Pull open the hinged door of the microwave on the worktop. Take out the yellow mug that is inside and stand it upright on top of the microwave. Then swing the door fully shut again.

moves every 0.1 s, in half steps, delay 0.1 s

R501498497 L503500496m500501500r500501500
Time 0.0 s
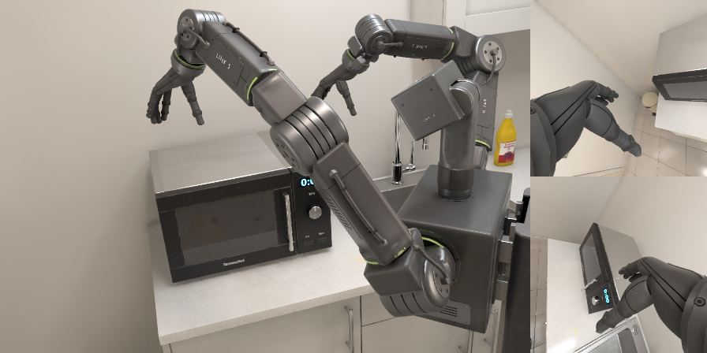C524 R533590542500600500414500550080t513490603i518589604m503590605r489590602l476588586e623569553 L450572492500600500587500450081t513510603i518411604m503410605r489410602l476412586e511565429

R504502500498502501500 L501504502503500498500t500494501i500506501m500506500r500506500l500504502
R507510505495504503500e510504501 L499512507509500495500t500489501i500511501m500512500r500512500l500509504
R513520516491508505500e524510503 L495528516517500490500t500488501i500513501m500512500r500512500e474514478
R520530523485510506500e533518509 L492542527529502486500t500488500i500511500m500512500r500512500l500505502e456526462
R525538532479514507500 L488558536536502482500t500489500i500511500m500512500r500512500l501507502e439538452
R528546535475518509500e543540529 L487568542542502477500t500488500i500511500m500512500r500512500l501511502e432548448
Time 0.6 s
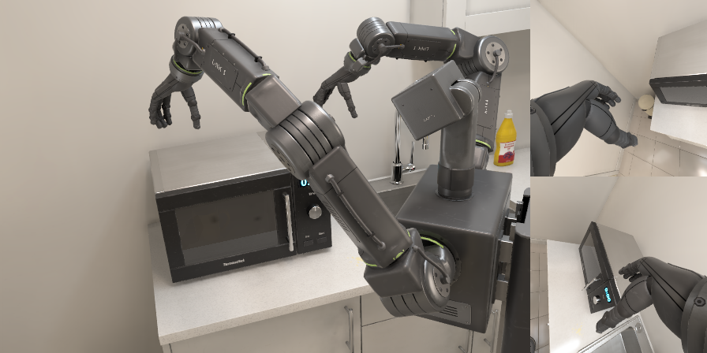C524 R535593544498600496415500553080t513490603i518589604m503590605r489590602l476588586e626570553 L450576495504600507587500450061t513498605i518425606m503424605r490424602l476421590e509566426

R530550538471520509500e548542524 L486576544544504476500t500494500i500502500m500502500r500505500e429556450
R531554540471522509500e548546524 L489580547545504473500t501480497i500509499m500504499r500504500l500507501e431564454
R532554537470522508500e546546520 L492586548545506473500t500498500i500502500m500502500
R531554535470524508500e545542516 L495590549545506473500t500491498i500508499m500505499
R530554534470524508500e543542515 L499596548544506471500t499507501i500499500m500501500
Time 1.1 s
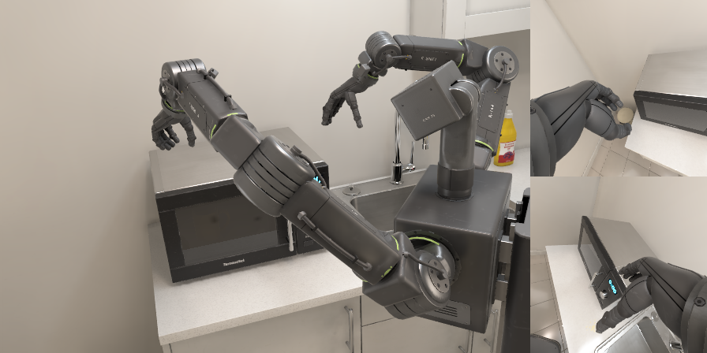C524 R540602551490597478422506563080t513490603i518589604m503590605r489590602l476588586e635579558 L448590505520592534585501448031t513479604i518437605m503434605r490435602l477433592e496577417

R529552532469524506500 L504602548544506471500
R527552528469524506500 L511608549544506471500t500506501
R526550527470524503500 L516612550544504471500
R525552525470524503500 L525618550544504471500
R524550523470524503500 L537622550544502471500
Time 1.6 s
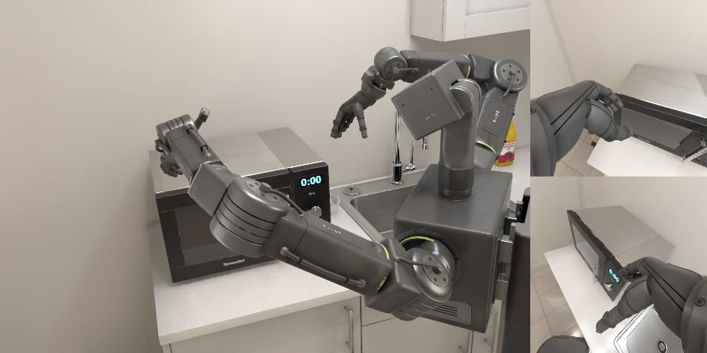C524 R545612557481590461433517572080t513490603i518589604m503590605r489590602l476588586e642589562 L449609516537574556583500445037t513485605i518436605m503436605r490435602l477433592e486590411

R524550519470522500500e525552516 L548626549544500471500e464578493
R520548516470522500500e526534502 L558626548545496473500
R521548513470524500500e525522491 L569624546545492473500
R520546512470524499500e525520491 L577622544545490473500
R520544512470524499500e521520493 L586618544545488475500
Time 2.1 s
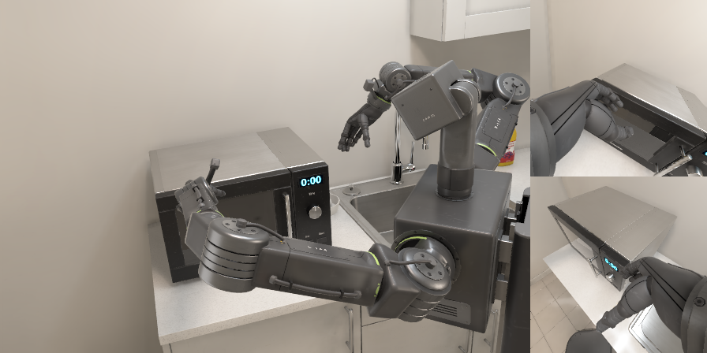C524 R549622561472579445445534577080t513490603i518589604m503590605r489590602l476588586e649599564 L459634527548544576584501446037t513486605i518436605m503436605r490436602l477433592e478606411

R516544509470524499500 L590616544545484478500e475572555
R514544508470524499500 L594612542545482478500e476586564
R512544505470524496500e512516498 L595608539543478479500
R513544502470524496500e511518499 L596602538543478479500
R510542497470524496500 L598596537541476479500
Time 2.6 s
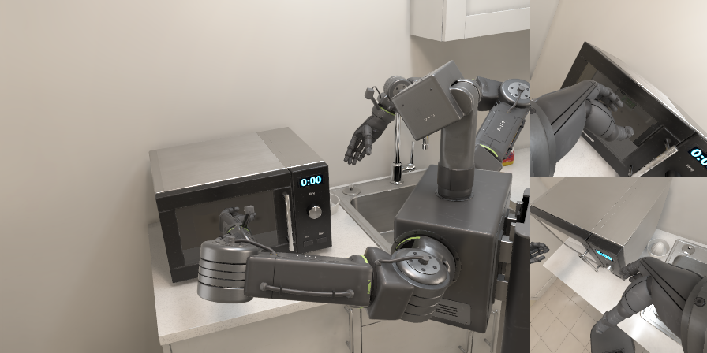C524 R551630563464568436457549576080t513490603i518589604m503590605r489590602l476588586e652602563 L474653536545516588589503454037t513486605i518436605m503436605r490436602l477433592e474618420

R507540496472524495500 L596590536541476479500
R504534495475522496500 L592584534539476483500
R503528494479518495500 L579570527535478485500
R502520495485512497500 L564554521527482487500
R502514495490508499500 L543534513517488490500
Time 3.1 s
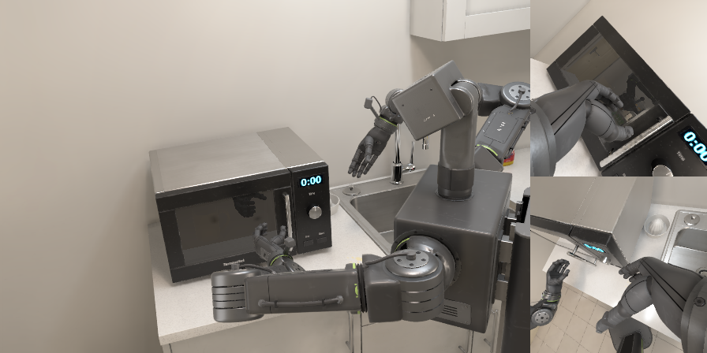C524 R552637563456557431469563571080t513490603i518589604m503590605r489590602l476588586e654604563 L492670544531487594595502469037t513486605i518436605m503436605r490436602l477433592e475643437

L525518504510494494500
hold
L503502498
R500498496
hold
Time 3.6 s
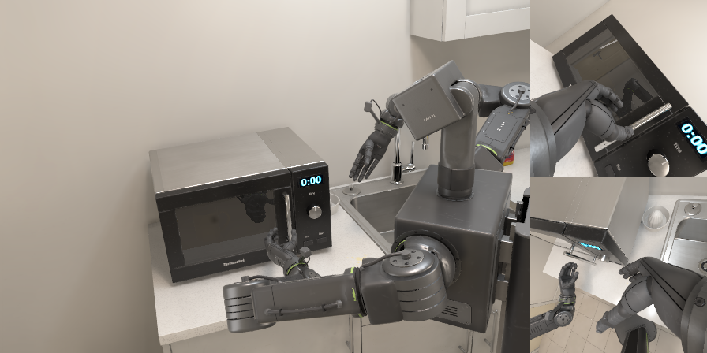C524 R552639562454554430472567569080t513490603i518589604m503590605r489590602l476588586e654604562 L497674546526478594597500474037t513486605i518436605m503436605r490436602l477433592e479652442

hold
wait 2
R503496494 L502498495
hold
hold
R502498495
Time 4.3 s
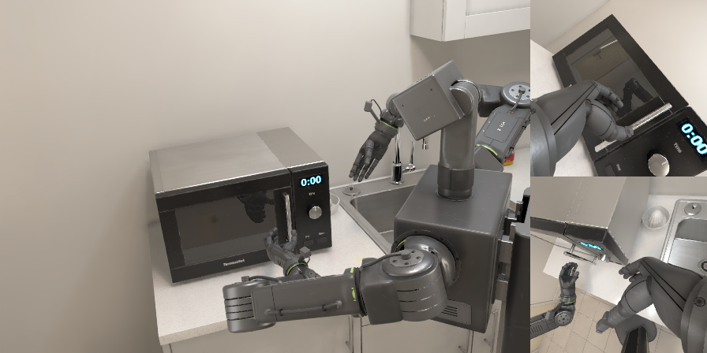C524 R552639562454554430472567569080t513490603i518589604m503590605r489590602l476588586e654604562 L497674545526478594596500474037t513486605i518436605m503436605r490436602l477433592e479652441

hold
hold
L506498515
L510500535
L519500558
L522502572e532534553
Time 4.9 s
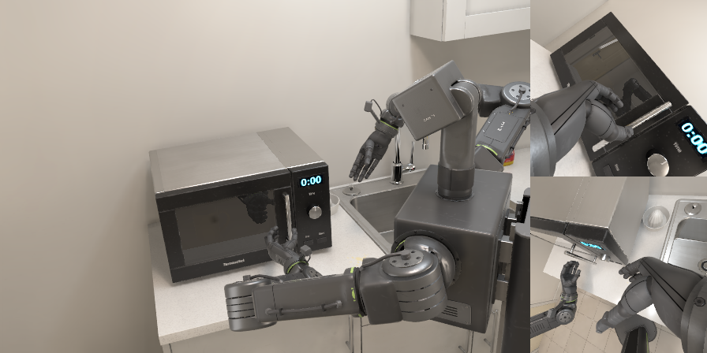C524 R552639562454554430472567569080t513490603i518589604m503590605r489590602l476588586e654604562 L498674548526478594596500474037t513486605i518436605m503436605r490436602l477433592e479652443

L523502574e534534552
L520502565
L513500541
hold
L503498505498500501500
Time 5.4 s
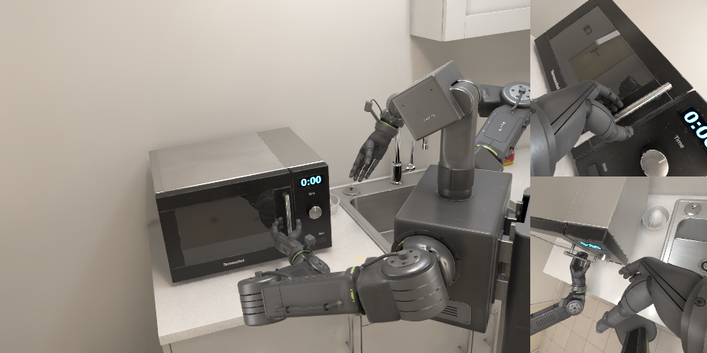C524 R552639562454554430472567569080t513490603i518589604m503590605r489590602l476588586e654604562 L501675561526478594596500474037t513486605i518436605m503436605r490436602l477433592e485657453

L502498499t500497500i500502500m500502500r500503500l500501500
Lt500495500i500505500m500504500r500505500l500503500
Lt500495500r500505500
Lt500495500i500505500m500504500r500505500l500503500
Lt500496500i500505500m500504500r500505500l500503500
